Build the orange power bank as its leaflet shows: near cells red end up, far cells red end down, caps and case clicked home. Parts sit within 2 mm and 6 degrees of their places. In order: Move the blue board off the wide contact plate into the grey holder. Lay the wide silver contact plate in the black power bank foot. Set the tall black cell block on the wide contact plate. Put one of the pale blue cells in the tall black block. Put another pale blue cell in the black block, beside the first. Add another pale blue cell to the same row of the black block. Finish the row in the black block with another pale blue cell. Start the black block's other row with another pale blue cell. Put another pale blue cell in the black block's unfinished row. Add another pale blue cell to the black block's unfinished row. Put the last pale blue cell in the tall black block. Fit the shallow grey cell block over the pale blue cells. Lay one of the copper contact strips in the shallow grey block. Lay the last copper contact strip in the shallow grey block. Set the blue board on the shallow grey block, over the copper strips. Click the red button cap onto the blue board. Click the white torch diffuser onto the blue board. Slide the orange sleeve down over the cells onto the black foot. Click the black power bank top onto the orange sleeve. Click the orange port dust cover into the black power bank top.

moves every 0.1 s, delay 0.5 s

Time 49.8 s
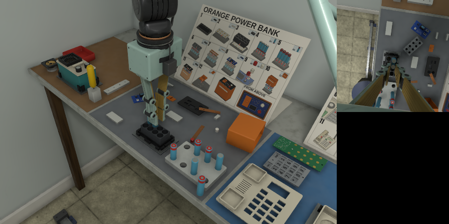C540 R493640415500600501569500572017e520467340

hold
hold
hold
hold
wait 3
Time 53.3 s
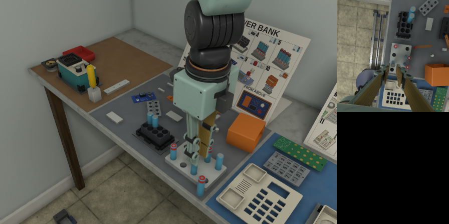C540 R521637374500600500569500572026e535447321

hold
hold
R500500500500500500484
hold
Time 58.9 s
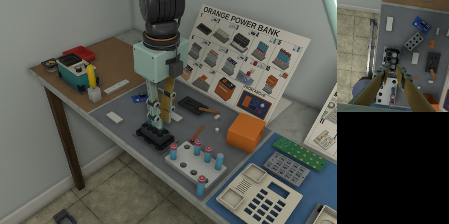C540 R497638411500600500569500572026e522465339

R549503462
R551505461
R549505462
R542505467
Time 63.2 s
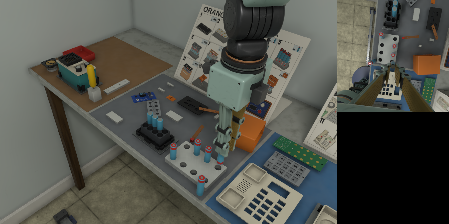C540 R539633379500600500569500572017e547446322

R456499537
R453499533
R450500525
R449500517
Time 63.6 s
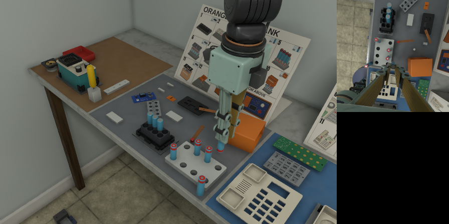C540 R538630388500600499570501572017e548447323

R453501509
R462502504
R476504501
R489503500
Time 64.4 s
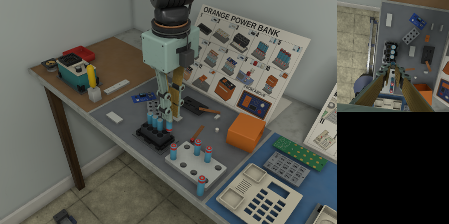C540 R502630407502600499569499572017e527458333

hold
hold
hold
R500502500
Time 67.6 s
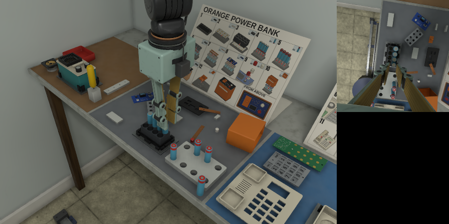C540 R501635406501600501569499572026e525460335

R503505489
hold
R500501500
hold
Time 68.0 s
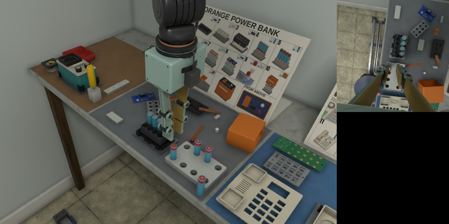C540 R506634392500600501569499572026e528453327

hold
hold
hold
hold
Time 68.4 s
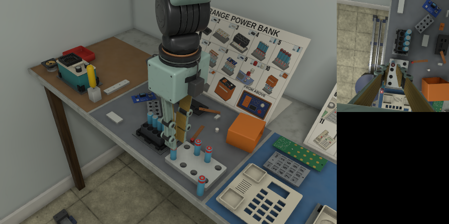C540 R507636387500600501569500572026e528452326

R500503500
R500507500
R500511500
R500511499
R500508499
R500504500
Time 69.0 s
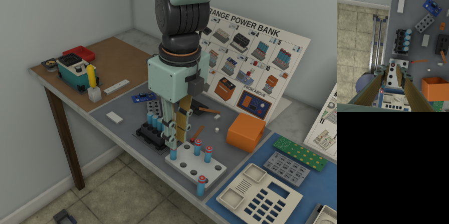C540 R507636387500600500569500572026e528452326

hold
R500501500
R500500500500500500484
hold
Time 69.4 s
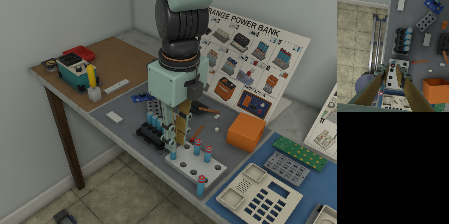C540 R507640387500600500569500572026e527455329

hold
hold
hold
hold
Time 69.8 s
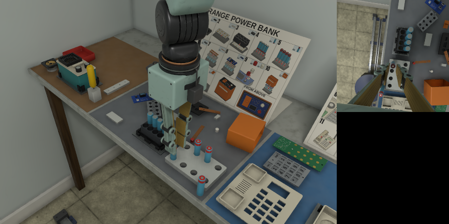C540 R507641387500600500569500572026e527455329

R500493500
R499485501
R497474504
R493470509
R484473519
R475482530
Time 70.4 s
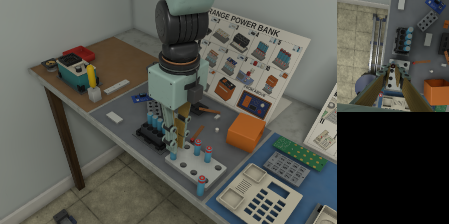C540 R507641387500600500569500572017e527455329

R465494540
R461502544
R466507541
R475508533
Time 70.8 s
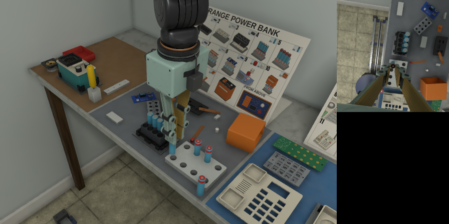C540 R506631389500600500569500572017e528451324

R486506522
R494505512
R499503505
hold
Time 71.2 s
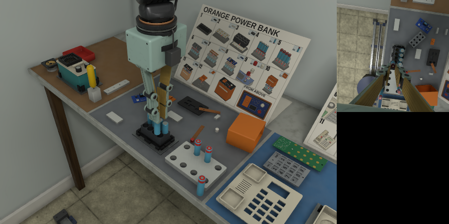C540 R493627404501600498570501572017e522457329

hold
hold
hold
hold
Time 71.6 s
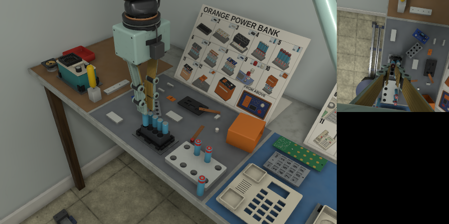C540 R486629414501600499569500572017e518463335

hold
R500502500
R500504500501500500500
R500506500
R500506500
R500509500
R500511499
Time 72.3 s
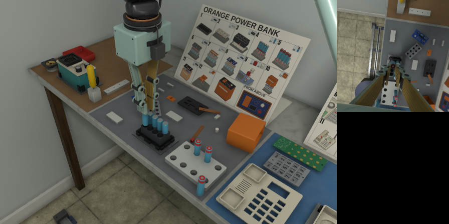C540 R486629414500600500569500572017e518463335

R500511500
R500509500
hold
R500502500
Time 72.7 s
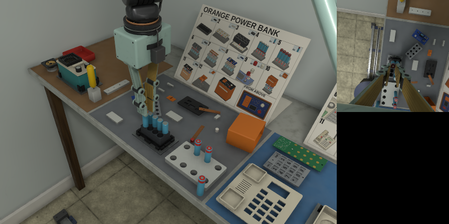C540 R486632414500600501569499572017e518464336

hold
hold
R500500500500500500510
R500500500500500500509
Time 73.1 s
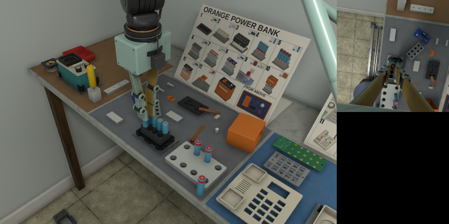C540 R486636414500600501569500572017e517466338

hold
hold
hold
hold
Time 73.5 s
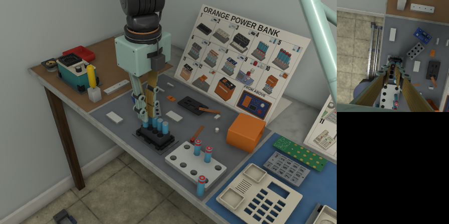C540 R486636414500600501569500572017e517466338

R501497499
R505494497
R514492492
R526492486
R540495477
R549499471
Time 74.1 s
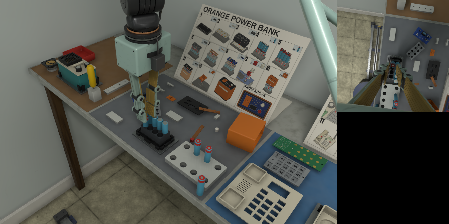C540 R486637414500600501569500572026e517466338

R554501468
R554502469
R548503472498500499500
R537505478
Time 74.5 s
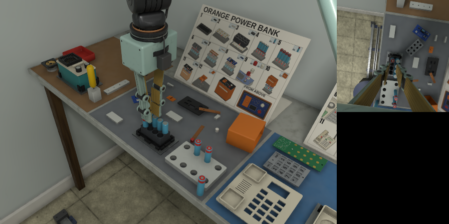C540 R492634411500600501569499572026e520462335

R523505486
R512504493
hold
hold
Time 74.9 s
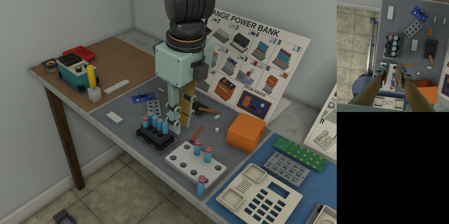C540 R513634398499600502569499572026e533454330

hold
R500500500
hold
hold
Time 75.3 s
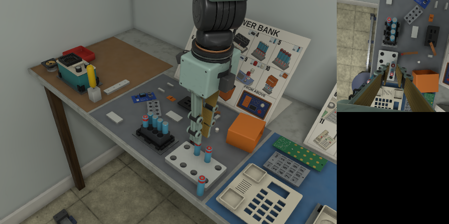C540 R524636392498600501569500572026e539452328

hold
R500503500
R500507500
R500511500
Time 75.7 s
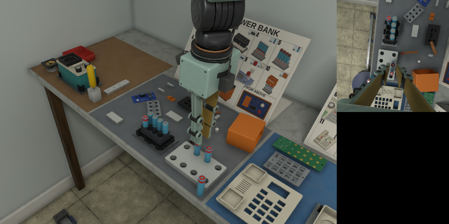C540 R524636391500600500569500572026e538452329

R500511499
R500508499
R500505500
hold
hold
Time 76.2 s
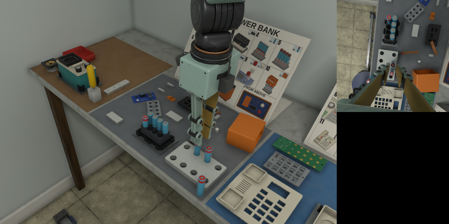C540 R524637391500600500569500572026e538453330

R500499500500500500484
hold
R500500500
hold
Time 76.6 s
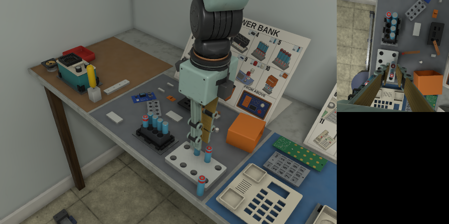C540 R524641391500600500569500572026e538455332

hold
hold
hold
hold
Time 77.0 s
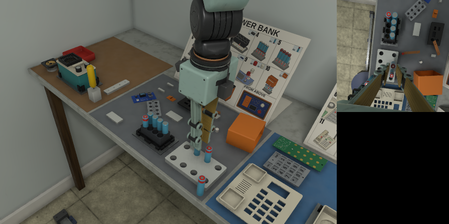C540 R524641391500600500569500572026e538455332

R500494500
R500487499
R499478497500500499504
R496475494
R491478491
R486485490
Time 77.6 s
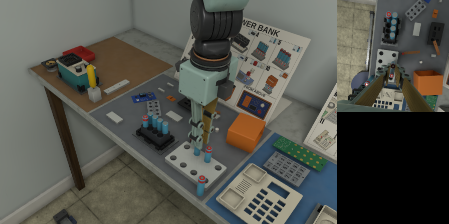C540 R524641391500600500569500572017e538455332

R476493495
R467497503
R458499517499500501500
R453499528
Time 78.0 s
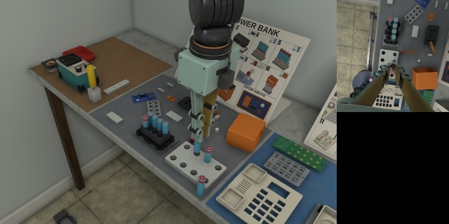C540 R523632390500600501569499572017e538450326

R454499535
R458500537
R468501535
R477502529
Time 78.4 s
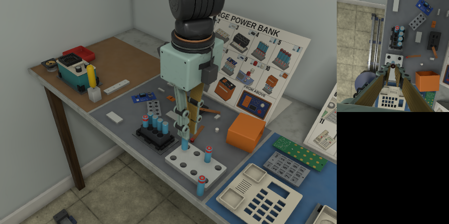C540 R512629389501600500569499572017e533448322

R488504519
R496503511
hold
hold
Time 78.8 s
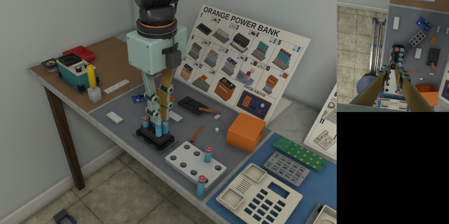C540 R494628404502600498570500572017e523456329

R501500500
hold
hold
hold
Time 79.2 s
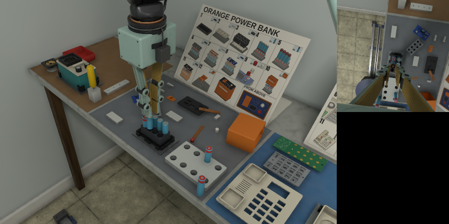C540 R489629411500600499569500572017e519461334

hold
R500502500
R500504500
R500505500
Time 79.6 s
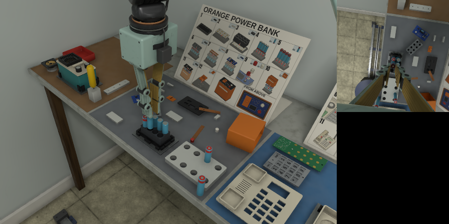C540 R490629411500600500569500572017e520461333

R500506500
R500508500
R500511500
R500511500
R500510500
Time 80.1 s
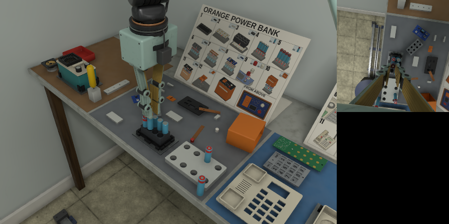C540 R490631411500600500569500572017e520461334

hold
R500502500
hold
hold
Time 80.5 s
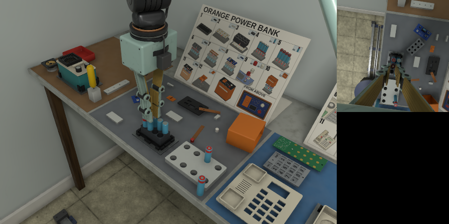C540 R490634411500600500569500572017e519463336

R500500500500500500510
R500500500500500500509
hold
hold
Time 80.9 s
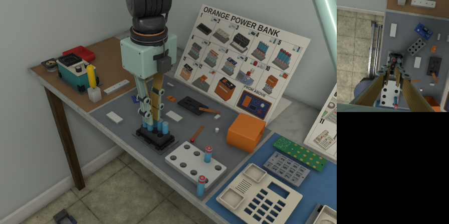C540 R490636411500600500569500572017e519464337

hold
hold
R501497499
R503494498
R511492494
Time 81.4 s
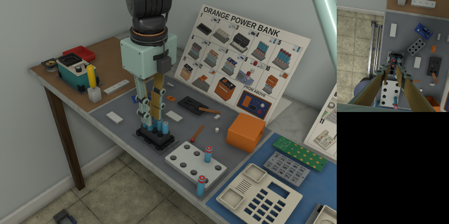C540 R490636411500600500569500572026e519464337

R520493488
R532495480
R541497475
R547500472
R548501470
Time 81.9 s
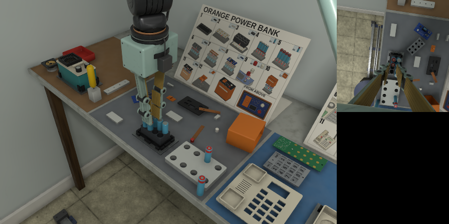C540 R491635410500600500569500572026e519463336

R548502470
R547503471
R539503476
R530504481
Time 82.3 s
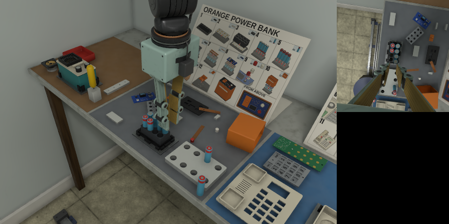C540 R505633402499600501569500572026e526457332

R518504489
R509504495
R503502499
hold
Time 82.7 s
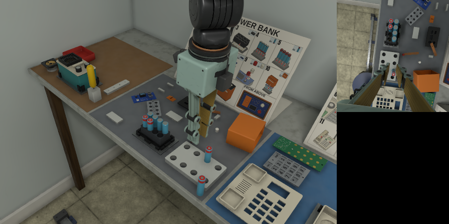C540 R524634389498600501569500572026e538451327

R500500500
hold
hold
hold
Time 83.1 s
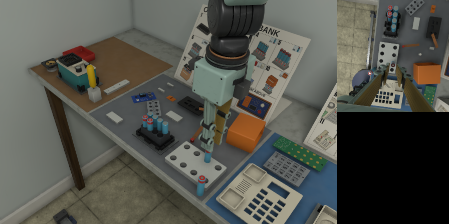C540 R531636385499600501569500572026e543449326

hold
R500503500
R500507499
R500511499
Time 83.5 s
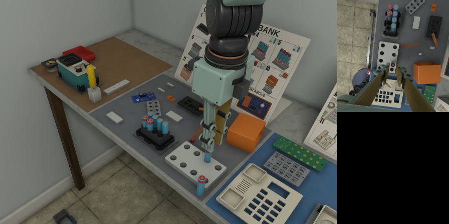C540 R531636385500600500569500572026e542450326

R500511500
R500508500
R500505500
hold
hold
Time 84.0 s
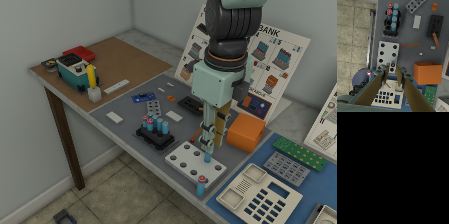C540 R531638385500600500569500572026e542450327

hold
R500500500500500500484
R500500500
hold
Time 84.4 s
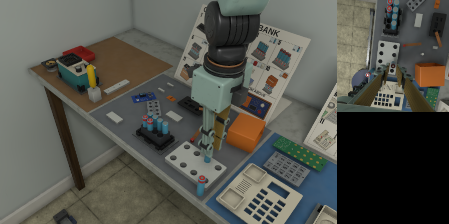C540 R531641385500600500569500572026e541452330

hold
hold
hold
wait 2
R500494500
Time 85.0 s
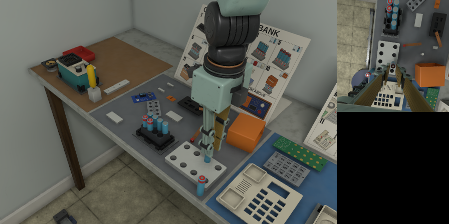C540 R531641385500600500569500572018e541452330

R500486500
R498475499
R495470498
R487472496
R478479497
R467490503
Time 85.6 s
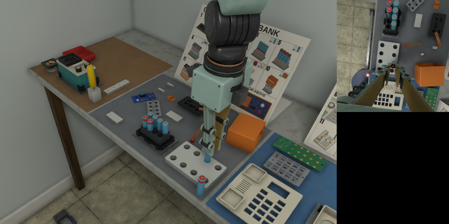C540 R531639385500600500569500572017e542452329

R459498510
R454503519
R453503527
R455503533
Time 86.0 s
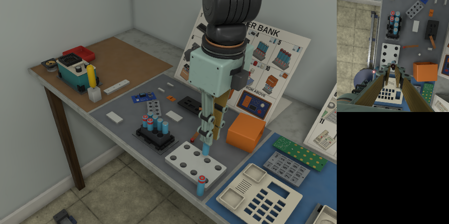C540 R528628384500600501570500572017e542446320

R460504536
R469504534
R480505529
R489505520
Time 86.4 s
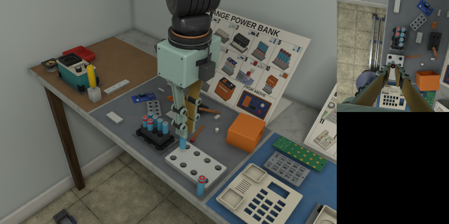C540 R511627389502600499569499572017e532448321

R495504511
hold
hold
R500500500
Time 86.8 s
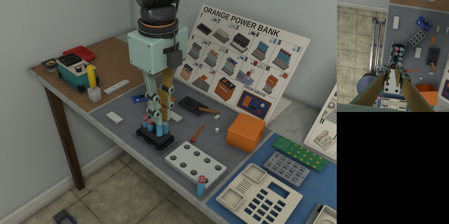C540 R496628403502600498570500572017e523456329

R500500500
hold
hold
hold
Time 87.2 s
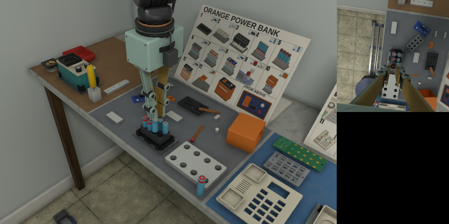C540 R494630407500600500569500572017e522459332

R500502500
R500504499
R500506499
R500506500
R500508500
